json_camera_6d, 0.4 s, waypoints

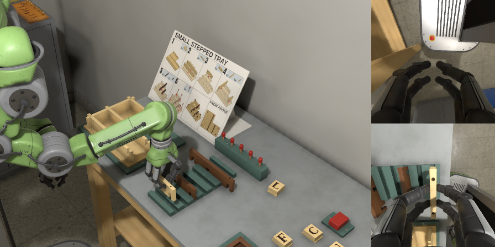R -69 177 1544, 1 79 61, -78 39 -49, 6, tips 19 -11 146, 18 12 147, -18 11 147, -18 -11 146. L -506 227 1925, 0 79 61, -91 25 -33, 9, tips 18 13 147, 18 -12 146, -18 -12 147, -18 13 146. Base. Camera 1980, 0 -79 -61
{"right": {"position": [-0.069, 0.177, 1.544], "rotation": [0.629, 0.469, -0.620, -0.777, 0.388, -0.495], "gripper": 0.006, "thumb": [0.019, -0.011, 0.146], "index": [0.018, 0.012, 0.147], "middle": [-0.018, 0.011, 0.147], "ring": [-0.018, -0.011, 0.146]}, "left": {"position": [-0.506, 0.227, 1.925], "rotation": [0.414, 0.553, -0.723, -0.910, 0.254, -0.327], "gripper": 0.009, "thumb": [0.018, 0.013, 0.147], "index": [0.018, -0.012, 0.146], "middle": [-0.018, -0.012, 0.147], "ring": [-0.018, 0.013, 0.146]}, "base": [0.000, 0.000, 0.000]}

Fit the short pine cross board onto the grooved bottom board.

{"right": {"position": [-0.092, 0.115, 1.560], "rotation": [0.308, 0.578, -0.756, -0.951, 0.186, -0.245], "gripper": 0.000, "thumb": [0.019, 0.006, 0.138], "index": [0.018, -0.012, 0.134], "middle": [-0.018, -0.014, 0.134], "ring": [-0.018, 0.010, 0.135]}, "left": {"position": [-0.507, 0.227, 1.925], "rotation": [0.414, 0.553, -0.723, -0.910, 0.253, -0.328], "gripper": 0.010, "thumb": [0.018, 0.013, 0.147], "index": [0.018, -0.013, 0.146], "middle": [-0.018, -0.013, 0.147], "ring": [-0.018, 0.012, 0.147]}, "base": [0.000, 0.000, 0.000]}
